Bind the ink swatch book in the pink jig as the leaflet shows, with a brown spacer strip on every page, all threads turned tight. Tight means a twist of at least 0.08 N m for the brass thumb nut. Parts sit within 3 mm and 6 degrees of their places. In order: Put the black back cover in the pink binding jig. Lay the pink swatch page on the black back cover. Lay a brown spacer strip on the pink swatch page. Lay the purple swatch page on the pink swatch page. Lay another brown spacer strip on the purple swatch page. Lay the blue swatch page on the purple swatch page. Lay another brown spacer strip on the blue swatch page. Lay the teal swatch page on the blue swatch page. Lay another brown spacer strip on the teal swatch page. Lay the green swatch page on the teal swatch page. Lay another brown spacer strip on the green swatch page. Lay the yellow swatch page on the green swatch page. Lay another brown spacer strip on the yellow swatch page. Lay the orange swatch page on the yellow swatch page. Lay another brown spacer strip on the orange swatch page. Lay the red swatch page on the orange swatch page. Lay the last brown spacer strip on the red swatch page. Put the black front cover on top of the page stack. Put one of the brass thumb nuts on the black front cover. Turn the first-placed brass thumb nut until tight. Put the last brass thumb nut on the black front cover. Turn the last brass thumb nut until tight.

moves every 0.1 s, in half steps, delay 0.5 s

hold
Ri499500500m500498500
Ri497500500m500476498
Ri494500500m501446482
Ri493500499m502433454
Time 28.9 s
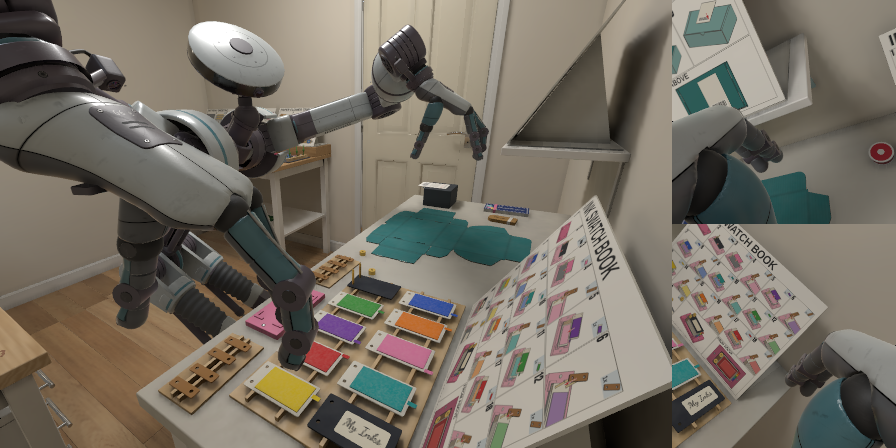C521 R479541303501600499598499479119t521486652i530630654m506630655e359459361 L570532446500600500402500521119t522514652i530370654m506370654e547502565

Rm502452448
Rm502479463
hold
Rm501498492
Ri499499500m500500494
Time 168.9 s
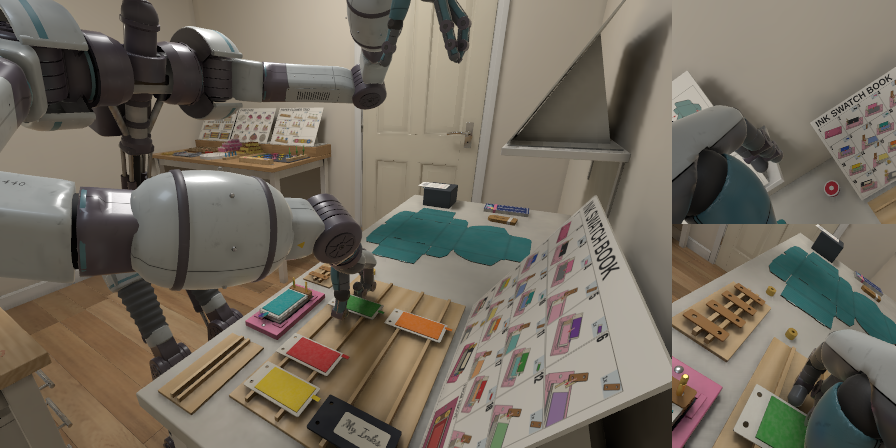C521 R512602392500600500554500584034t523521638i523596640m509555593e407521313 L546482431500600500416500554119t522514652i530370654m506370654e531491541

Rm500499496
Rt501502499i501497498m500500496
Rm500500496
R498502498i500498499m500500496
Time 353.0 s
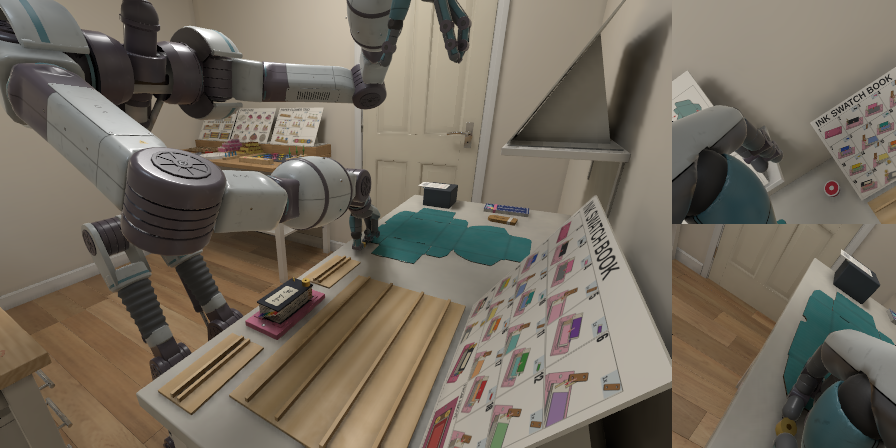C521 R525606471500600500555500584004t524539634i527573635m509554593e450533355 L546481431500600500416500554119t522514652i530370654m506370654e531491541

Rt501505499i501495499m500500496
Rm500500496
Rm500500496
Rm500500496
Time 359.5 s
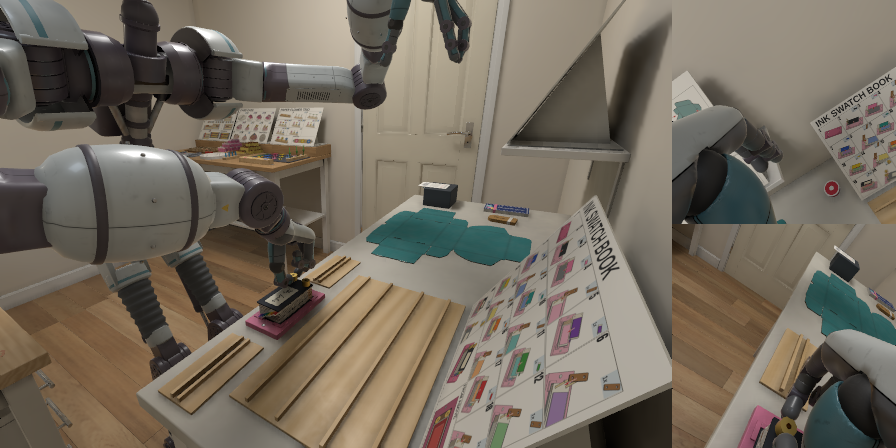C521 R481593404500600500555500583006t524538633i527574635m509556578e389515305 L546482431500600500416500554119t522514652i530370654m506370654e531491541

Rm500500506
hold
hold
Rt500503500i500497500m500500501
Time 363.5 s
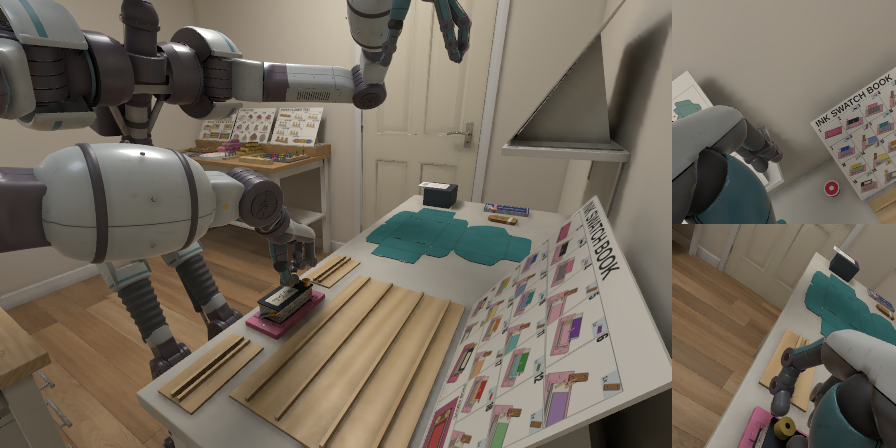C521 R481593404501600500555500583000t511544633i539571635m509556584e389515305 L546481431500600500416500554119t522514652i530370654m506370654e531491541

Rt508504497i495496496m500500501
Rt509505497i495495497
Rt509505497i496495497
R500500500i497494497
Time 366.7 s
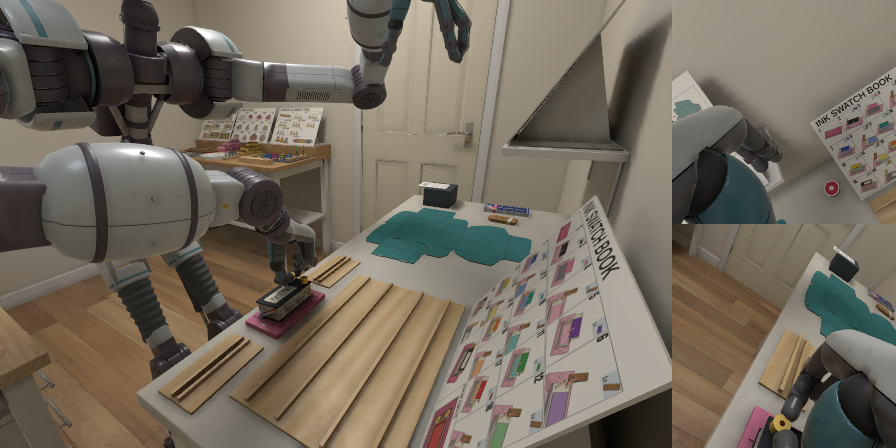C521 R481593404500600500555500583003t525541633i527573635m509556587e389515305 L546482431500600500416500554119t522514652i530370654m506370654e531491541

Rt499507499i501494499
Rt504508499i496492498
Rt507508498i495492497
Rt506505499i496494498
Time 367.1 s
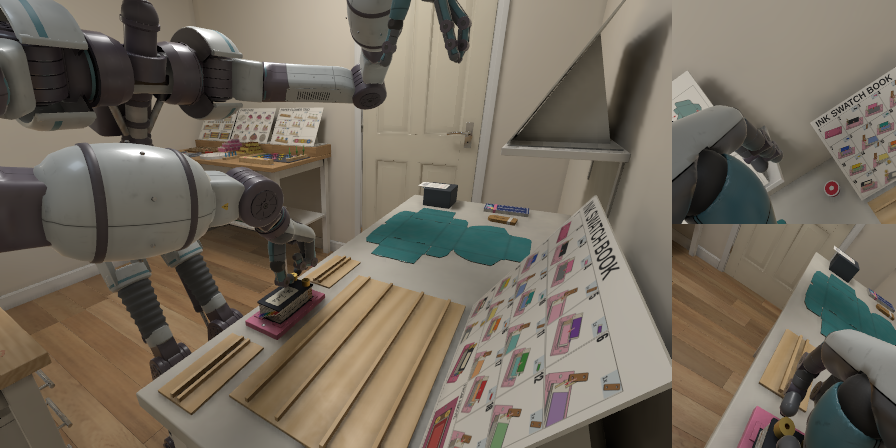C521 R481593404500600500555500583007t519538633i532577635m509556587e389515305 L546481431500600500416500554119t522514652i530370654m506370654e531491541

Rt506504499i496495498
Rt507503498i496496497
Rt508503498i496496497
Rt509503497i496496496
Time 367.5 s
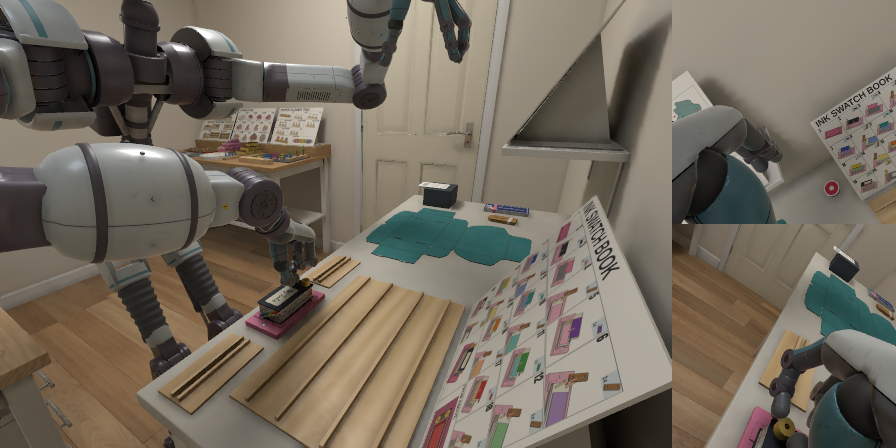C521 R481593404500600500555500583000t513546632i538569635m509556587e389515305 L546481431500600500416500554119t522514652i530370654m506370654e531491541

Rt509504497i495496497
Rt509505497
Rt508506497i497495497
hold
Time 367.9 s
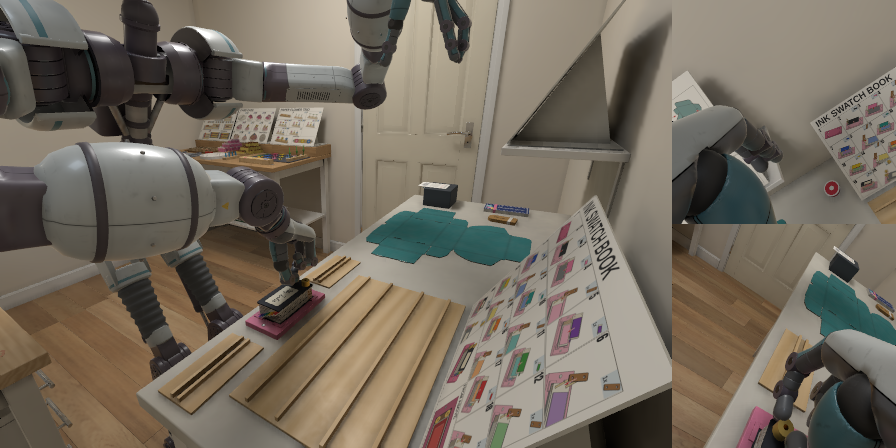C521 R481593404501600500555500583000t514546633i535570636m509556587e389515305 L546481431500600500416500554119t522514652i530370654m506370654e531491541

Rt503498500i499502500
Rt501496500i499505500
Rt500496500i500505500
Rt496498500i504503500
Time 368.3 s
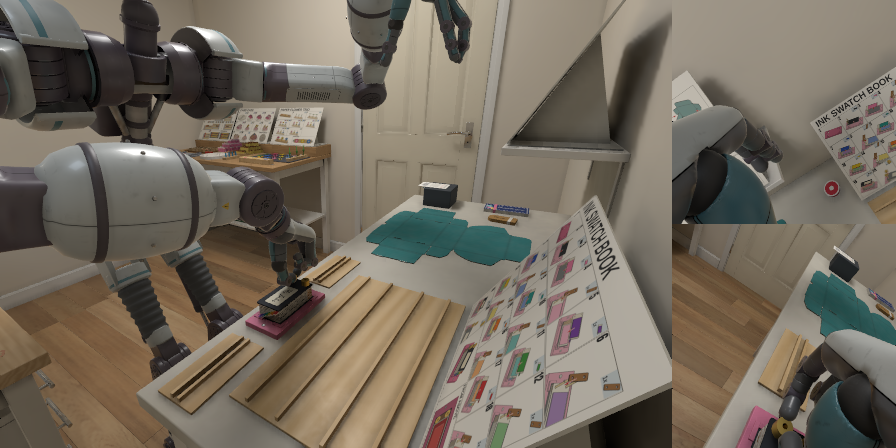C521 R481593404500600500555500583001t521542633i529572635m509556587e389515305 L547482431500600500416500554119t522514652i530370654m506370654e531491541

Rt491501500i509499500
Rt487504500i511496500
Rt490506500i509494500
Rt496506499i503494499
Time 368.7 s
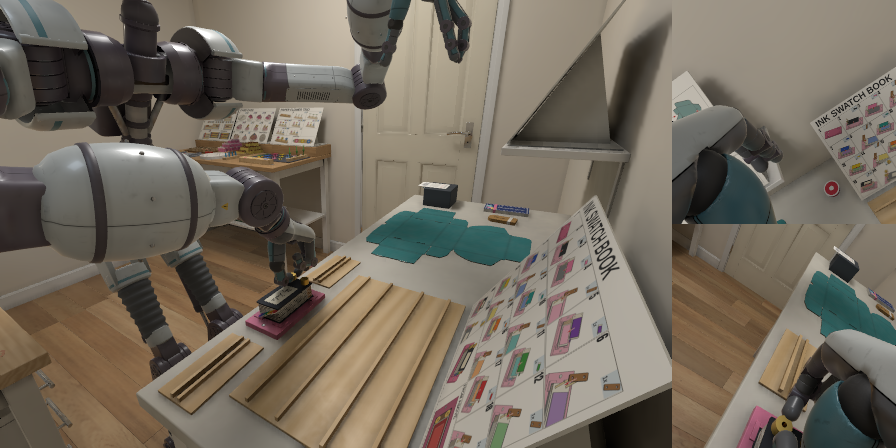C521 R481593404500600500555500583005t525540633i527574635m509556587e389515305 L546482431500600500416500554119t522514652i530370654m506370654e531491541

Rt503508499i498492498
Rt506508498i495492497
Rt506505499
Rt506504499i496495498
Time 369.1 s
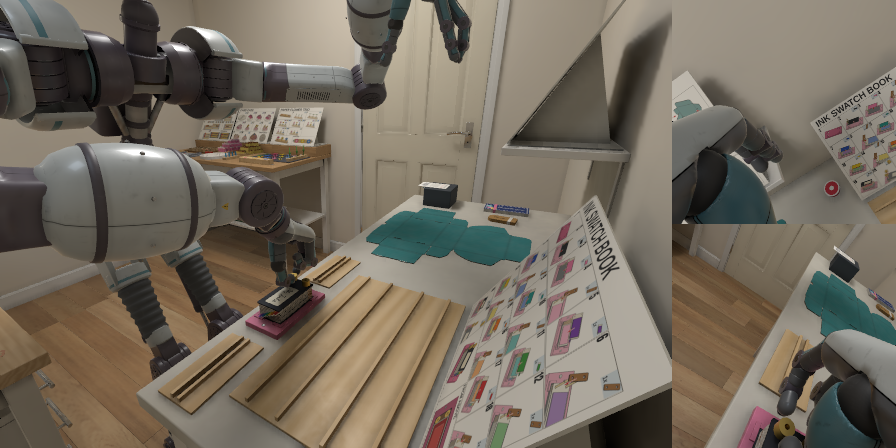C521 R481593404500600500555500583006t516539633i535576635m509556587e389515305 L546481431500600500416500554119t522514652i530370654m506370654e531491541

Rt507504498i496496497
Rt507503498i495496497
Rt508504497i495496497
Rt509504497i495495497
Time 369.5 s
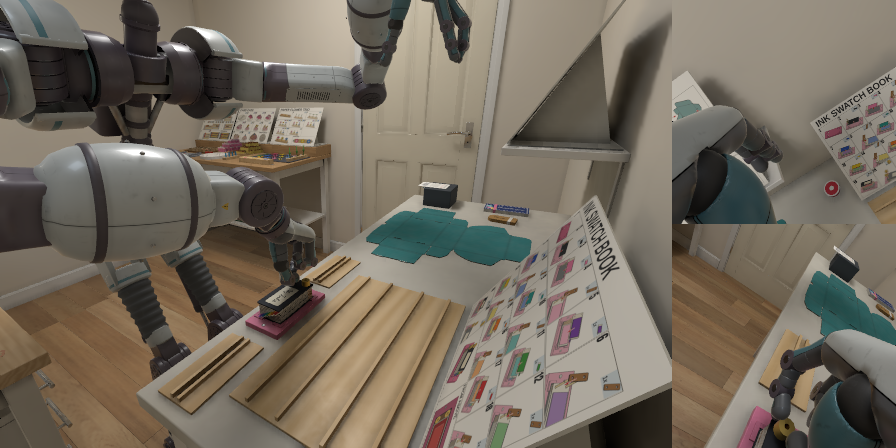C521 R481593404500600500555500583000t514547633i537569635m509556587e389515305 L546481431500600500416500554119t522514652i530370654m506370654e531491541

Rt509505497i496495497
Rt508506497i497495497
Ri498495497
Rt502499500i498501500
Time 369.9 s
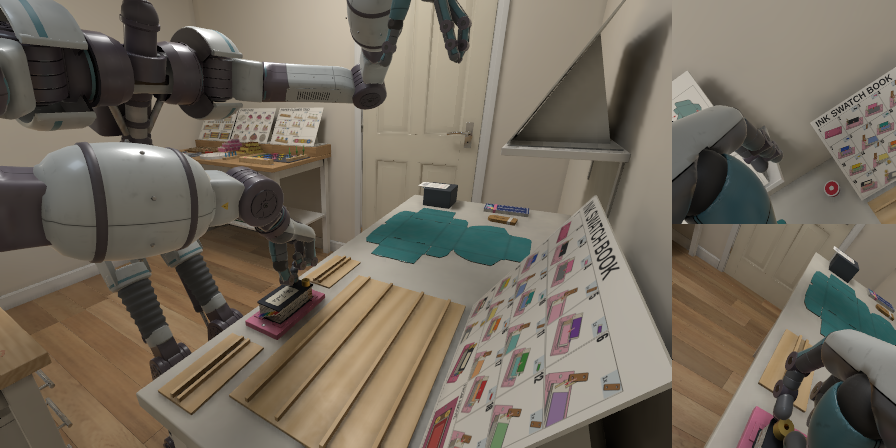C521 R481593404501600500555500583000t516545633i535571636m509556587e389515305 L546482431500600500416500554119t522514652i530370654m506370654e531491541

Rt501496500i499504500
Rt501495500i499505500
Rt498497500i502504500
Rt493500500i507501500
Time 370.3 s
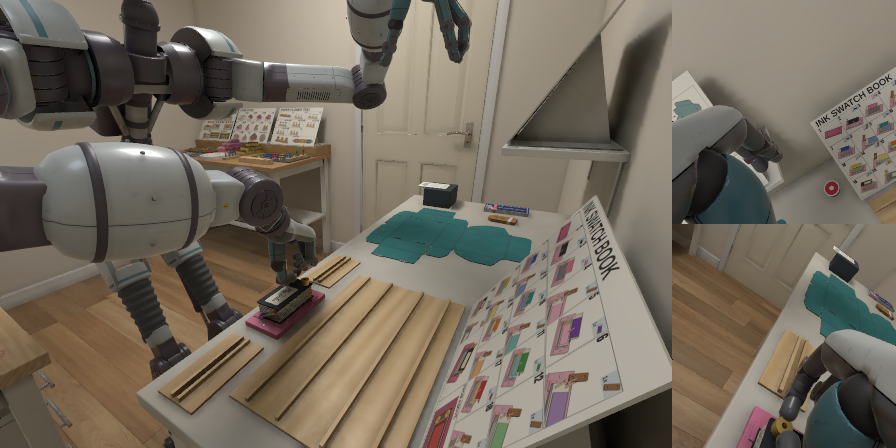C521 R481593404500600500555500583002t523542633i528572635m509556587e389515305 L546482431500600500416500554119t522514652i530370654m506370654e531491541

Rt488503500i511497500
Rt488505500i511494500
Rt493506499i505494499
Rt500507499i499493499
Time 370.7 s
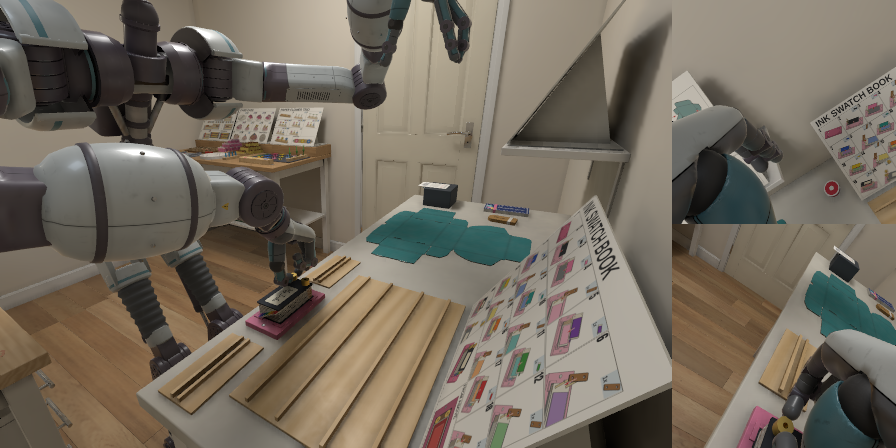C521 R481593404500600500555500583007t525539633i526576635m509556587e389515305 L546482431500600500416500554119t522514652i530370654m506370654e531491541

Rt505509498i495492497
Rt506508498i495492497
Rt506505499i496495498
Rt507504499
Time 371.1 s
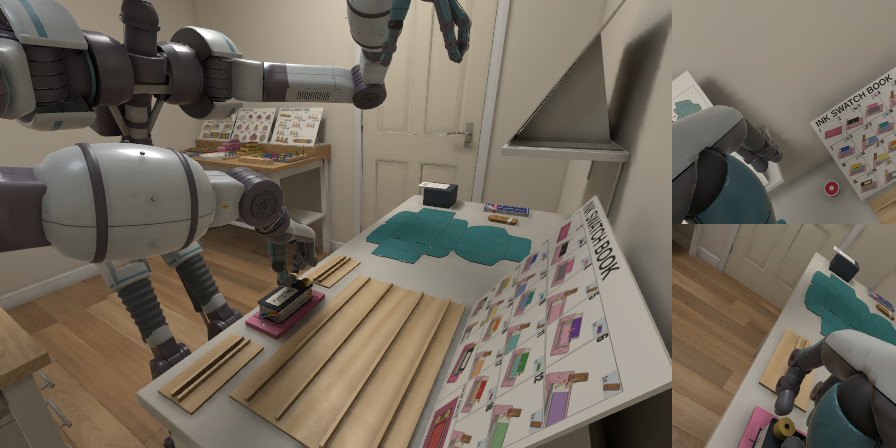C521 R481593404500600500555500583005t514540633i537574635m509556587e389515305 L546481431500600500416500554119t522514652i530370654m506370654e531491541

Ri496496497
R500502500t509503498i496496497
Rt509503497i495496497
Rt510504497i496496497
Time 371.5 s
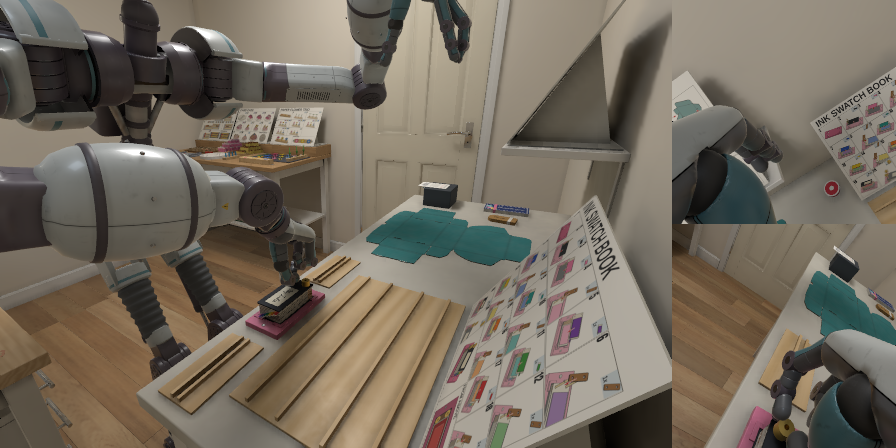C521 R481593404501600500555500583000t513547633i536569635m509556587e389515305 L546481431500600500416500554119t522514652i530370654m506370654e531491541

Rt509505497i496495497
Rt508506497
Ri499495498
Rt502497499i499504500
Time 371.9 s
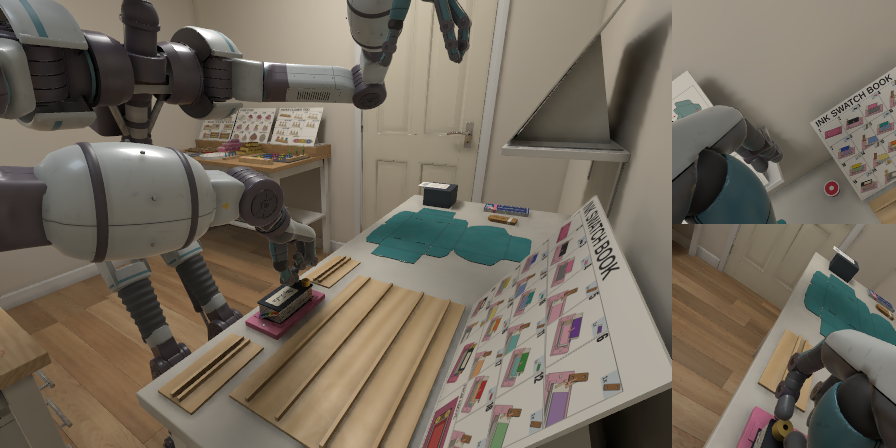C521 R482593404501600500555500583000t515545633i533571636m509556587e389515305 L546482431500600500416500554119t522514652i530370654m506370654e531491541

Rt501495499i499507500
Rt499495500i500506500
Rt495498500i505503500
Rt490502500i510498500
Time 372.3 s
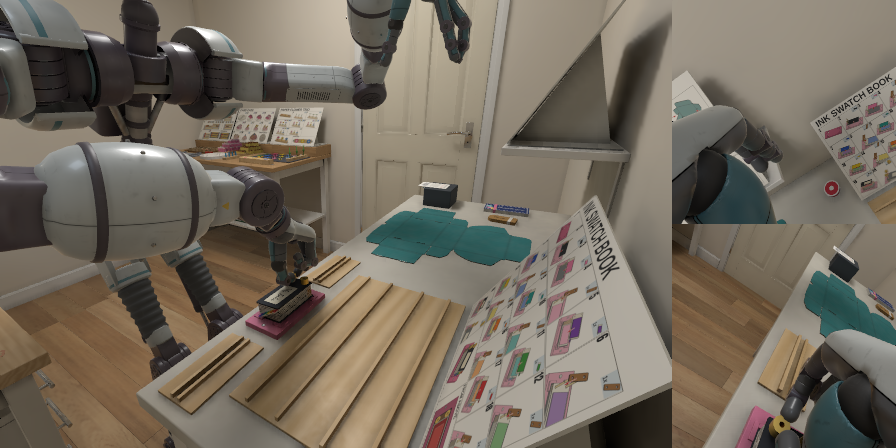C521 R482593404500600500555500583001t523542633i527571635m509556587e389515305 L546482431500600500416500554119t522514652i530370654m506370654e531491541

Rt487505500i511495500
Rt491506500i508494500
Rt498506500i502494500
Rt504508499i497492498
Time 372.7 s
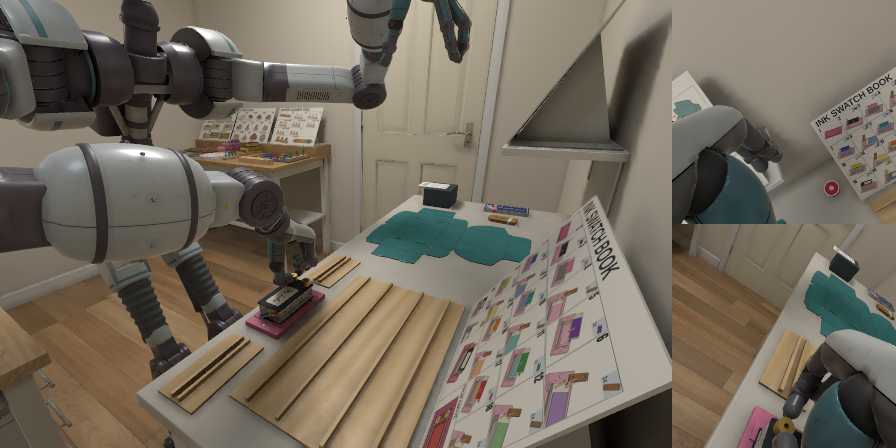C521 R481593404500600500555500583008t525538632i526577635m509556587e389515305 L546482431500600500416500554119t522514652i530370654m506370654e531491541

Rt506508498i494492497
Rt506505499
Ri496495498
Rt507504498i497496497
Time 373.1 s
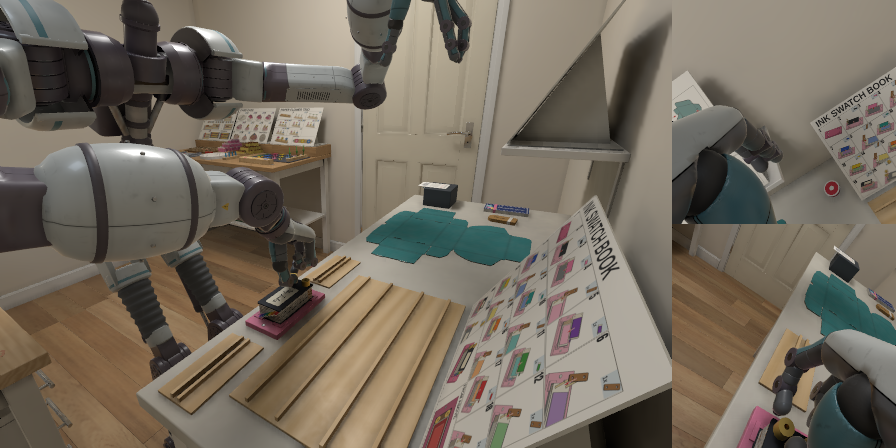C521 R481593404500600500555500583002t512542633i539573635m509556587e389515305 L546481431500600500416500554119t522514652i530370654m506370654e531491541

Rt507503498i496496497
Rt509503497i496496497
Rt509504497i495496497
Rt510505497i496495497
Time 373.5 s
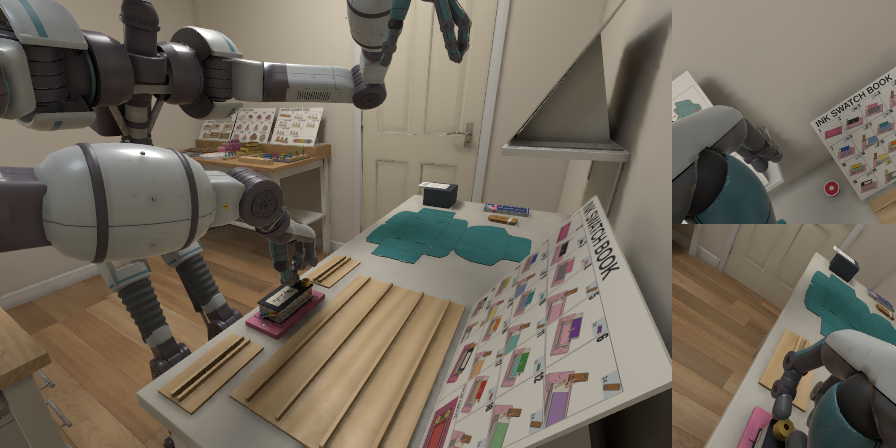C521 R481593404501600500555500583000t514547633i536569635m509556587e389515305 L546481431500600500416500554119t522514652i530370654m506370654e531491541

Ri497495497
Rt507507497
Rt503499500i499502500
Rt501496500i499505500
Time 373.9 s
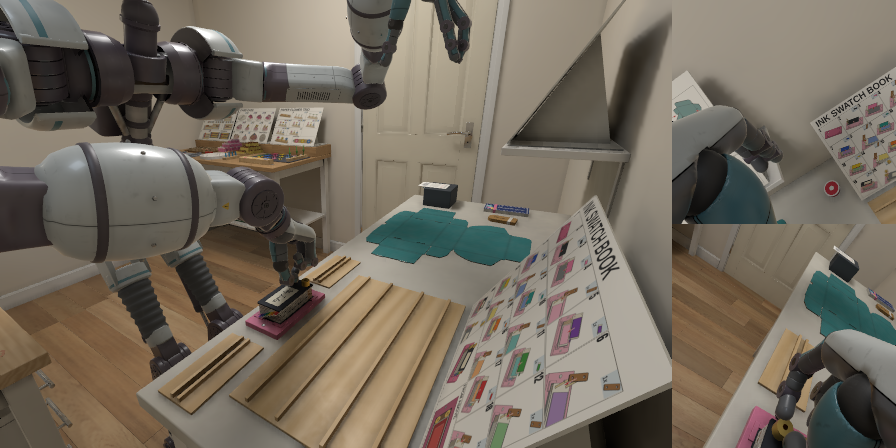C521 R482593404501600500555500583000t517544633i533571635m509556587e389515305 L547482431500600500416500554119t522514652i530370654m506370654e531491541

Rt500496500i499505500
Rt497497500i503503500
Rt491500500i508500500
Rt487504500i511496500
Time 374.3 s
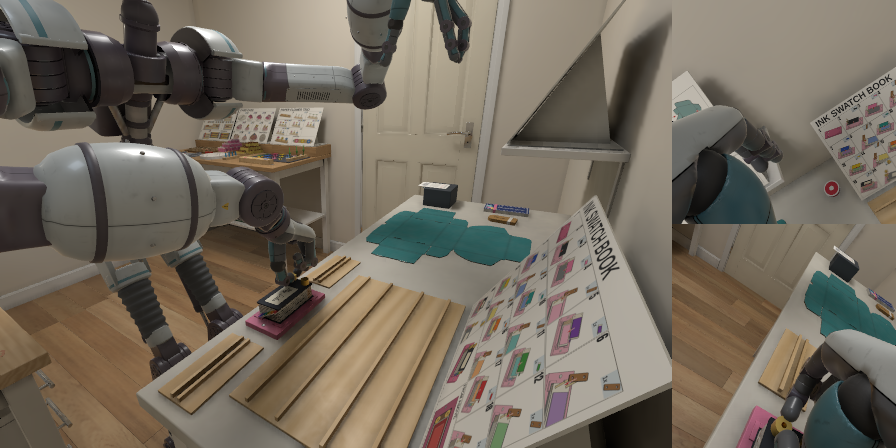C521 R481593404500600500555500583002t524542633i527572635m509556587e389515305 L546481431500600500416500554119t522514652i530370654m506370654e531491541

Rt489506500i510495500
Rt495506499i504494499
Rt502507499i499493499
Rt506508498i495492498
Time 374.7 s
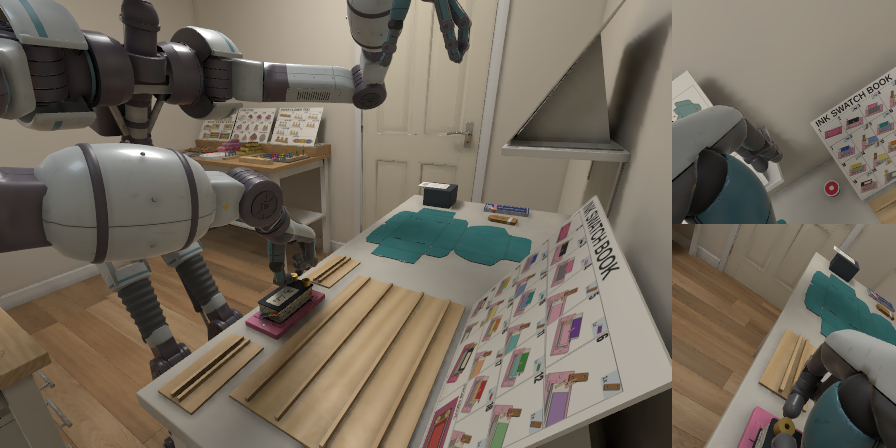C521 R481593404500600500555500583008t525538633i527577635m509556587e389515305 L547482431500600500416500554119t522514652i530370654m506370654e531491541

Rt507506499
Ri496495498
Rt506504498i496495497
Rt507504498i496496497
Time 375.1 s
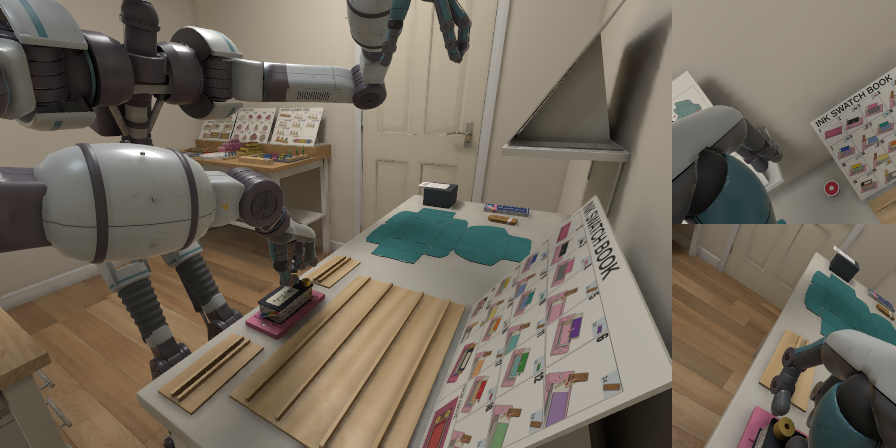C521 R481593404500600500555500583001t512543633i539572635m509556587e389515305 L546481431500600500416500554119t522514652i530370654m506370654e531491541

Rt508504497i495496496
Rt509504497i495496496
Rt509505497i495495497
Rt508505497
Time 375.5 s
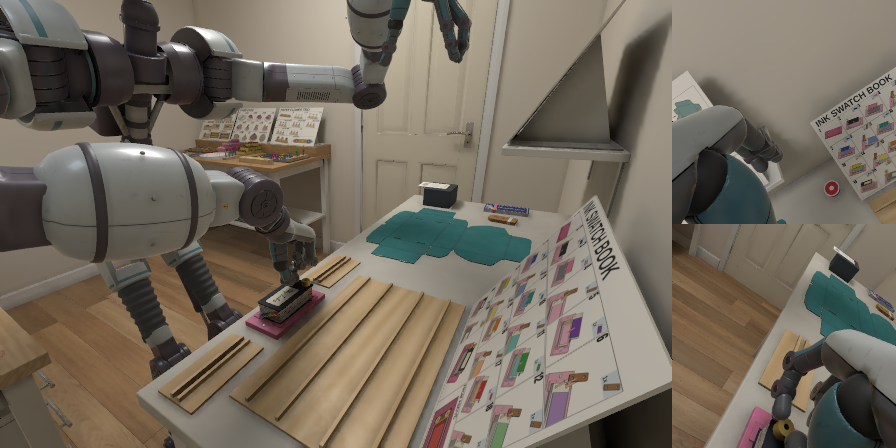C521 R481593404501600500555500583000t514546633i536569636m509556587e389515305 L546481431500600500416500554119t522514652i530370654m506370654e531491541

Rt507506497
Rt503499499i499501500
Rt502497500i499504500
Rt501496500i499506500
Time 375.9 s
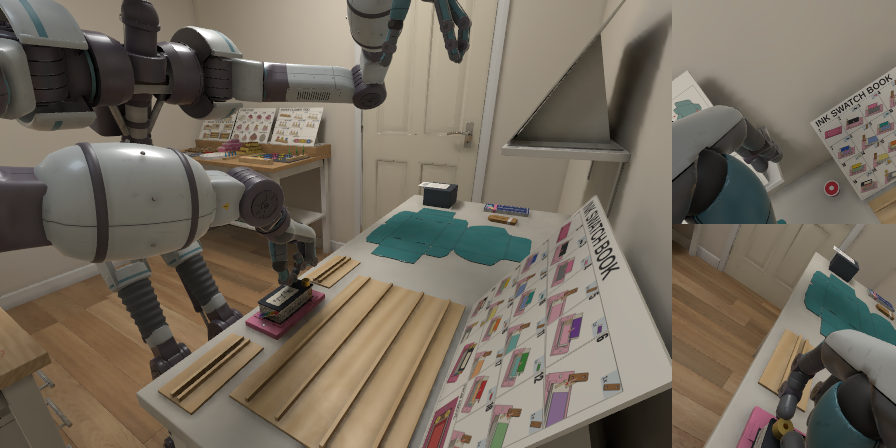C521 R481593404500600500555500583000t519544633i531572635m509556587e389515305 L547482431500600500416500554119t522514652i530370654m506370654e531491541

Rt498497500i500504500
Rt493499500i505501500
Rt488502500i510497500
Rt488505500i512495500
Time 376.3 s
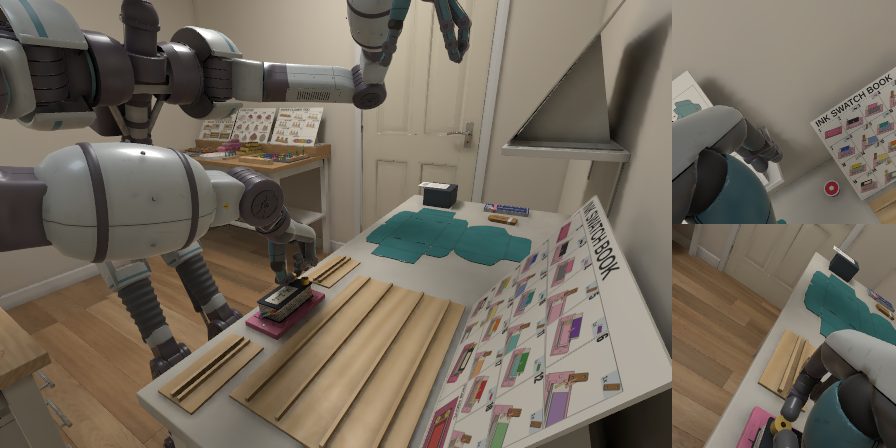C521 R481593404500600500555500583002t525542633i528572635m509556587e389515305 L546482431500600500416500554119t522514652i530370654m506370654e531491541

Rt492506499i507494499
Rt499507499i501493499
Rt505508499i496492498
Rt507508498i495492497
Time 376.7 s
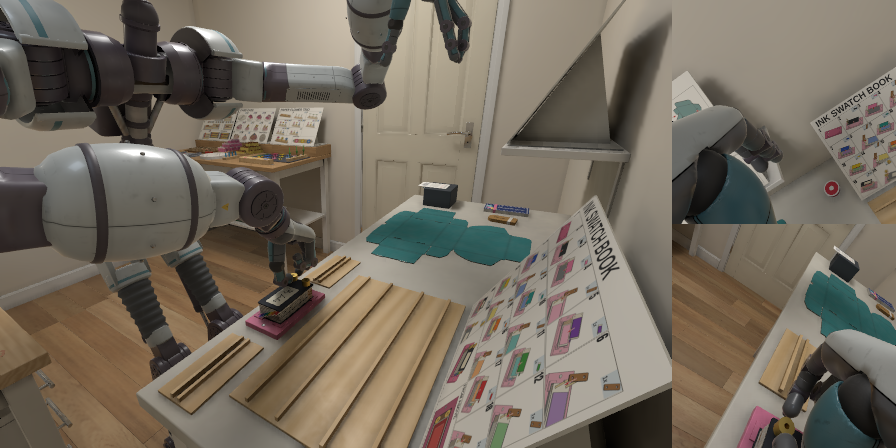C521 R481593404500600500555500583008t523538633i528578635m509556587e389515305 L546481431500600500416500554119t522514652i530370654m506370654e531491541

Rt506505499i496495498
Rt506504499i496496498
Rt507503498i496496497
Rt508503498i496496497
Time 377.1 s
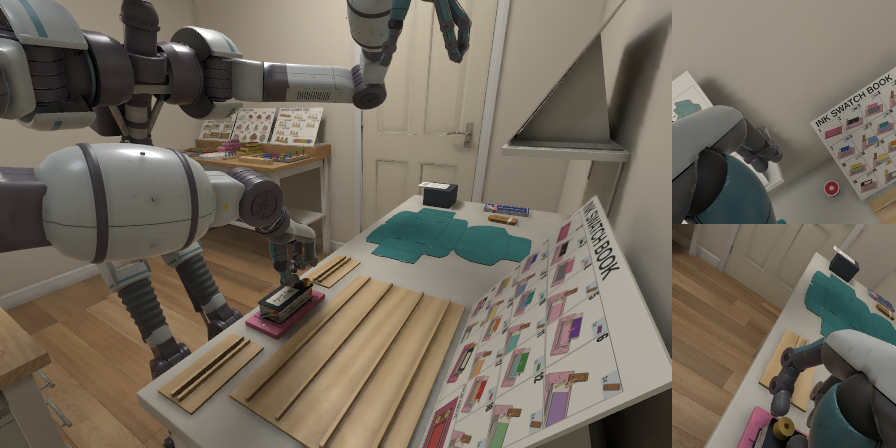C521 R481593404500600500555500583000t512544633i539571635m509556587e389515305 L546481431500600500416500554119t522514652i530370654m506370654e531491541

Rt509503497i496496497
Rt509504497i495496497
Rt509505497i495496497
Rt508506497
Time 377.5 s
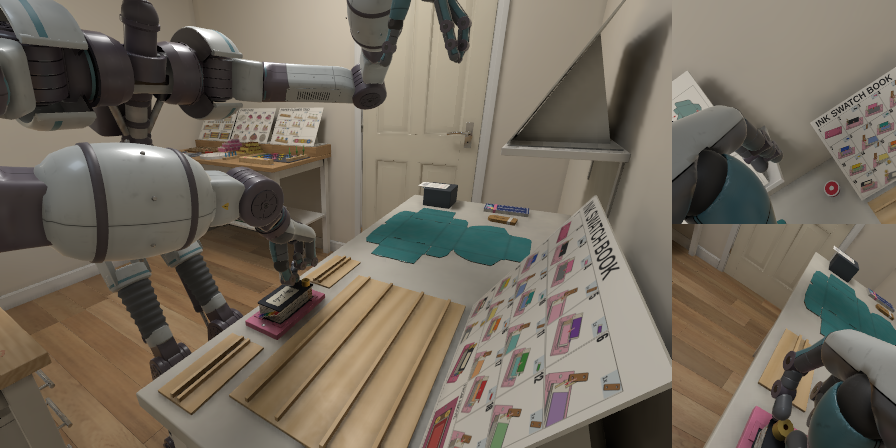C521 R481593404501600500555500583000t514547633i536569635m509556587e389515305 L546481431500600500416500554119t522514652i530370654m506370654e531491541

Ri499495498
Rt502498500i499503501
Rt501495500i499506501
hold
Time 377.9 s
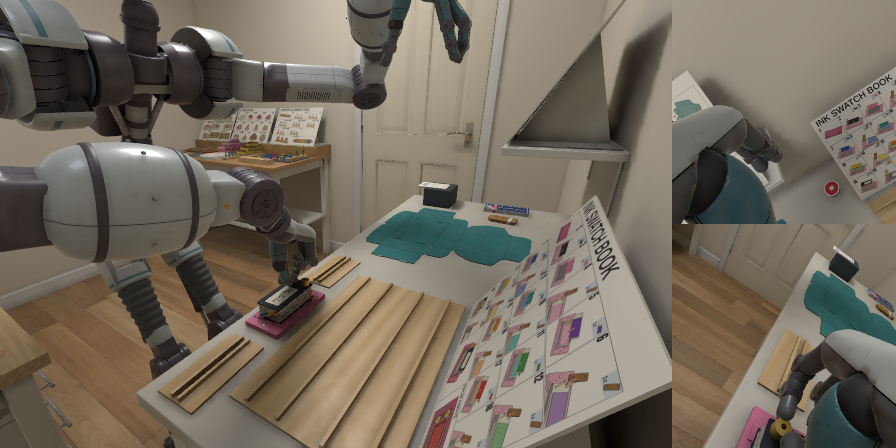C521 R482593404500600500555500583000t519543633i531571635m509556587e389515305 L547482431500600500416500554119t522514652i530370654m506370654e531491541

Rt496497500i504503500
Rt491501500i509499500
Rt488504500i512496500
Rt490506500i509494500
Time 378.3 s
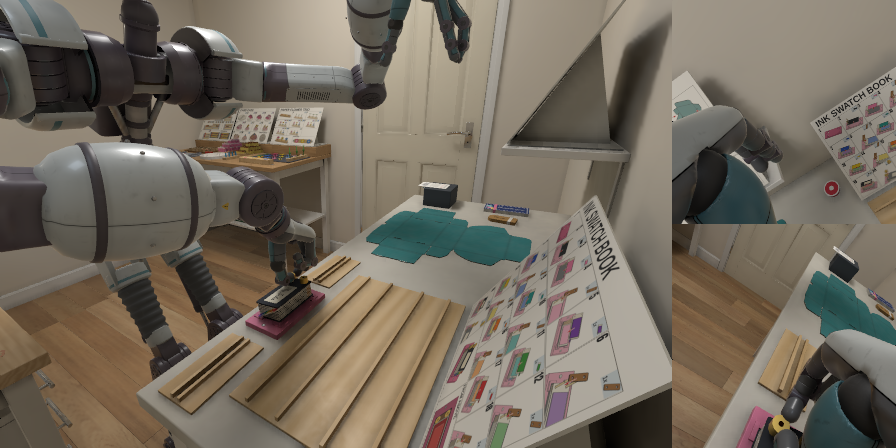C521 R481593404500600500555500583001t524542633i527572635m509556587e389515305 L546482431500600500416500554119t522514652i530370654m506370654e531491541

Rt496507499i503494499
Rt502508499i497493498
Rt506509498i495492497
Rt506505499i495494498
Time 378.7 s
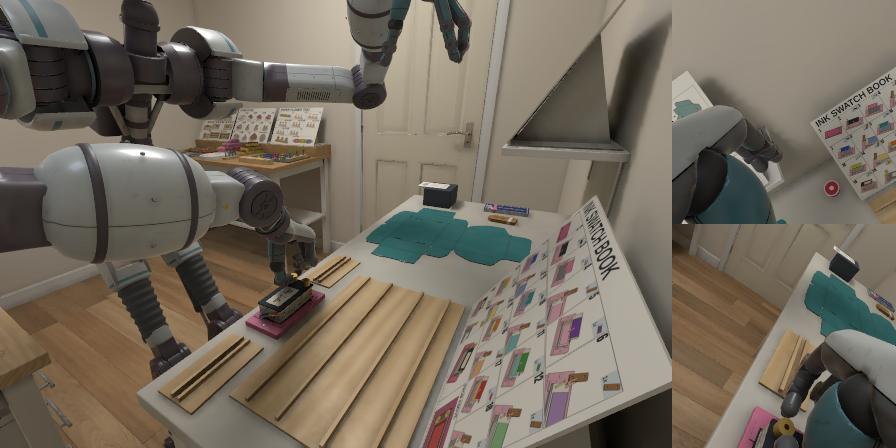C521 R481593404500600500555500583008t521538633i531577635m509556587e389515305 L546481431500600500416500554119t522514652i530370654m506370654e531491541

Rt506504499
Rt507503498i496496497
Rt508503498
Rt509503497i496496497
